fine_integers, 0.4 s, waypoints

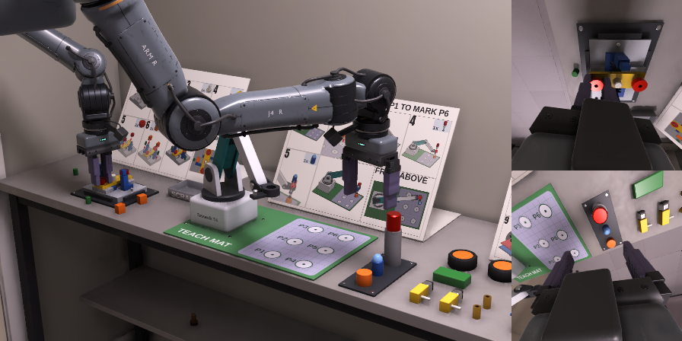R 537 -385 163, 0 0 -100, 0 -100 0, 94. L 345 344 53, 0 0 -100, 100 3 0, 23. Base. Camera -559 -1399 732, 59 74 -33, 77 -63 -3
53718,-38549,16311,31415,-1,-7,9400,34503,34368,5307,-21901,-22466,-9,2270,0,0,0

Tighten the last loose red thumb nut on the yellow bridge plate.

53757,-38539,16316,31416,-1,-2,9400,34608,34385,5298,-24656,-19493,-63,1355,6,25,4
